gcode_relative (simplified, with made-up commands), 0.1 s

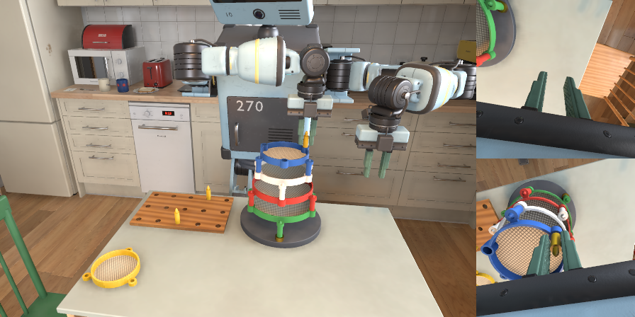R 353 131 361, 0 0 -100, -1 100 0, 17. L 407 306 302, 0 0 -100, 0 100 0, 26. Base. Camera 1178 65 673, -90 -13 -41, -14 99 0

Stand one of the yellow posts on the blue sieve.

T1 G91 G1 X0.0 Y0.0 Z0.0 A0.0 B0.0 C0.0 S29.7
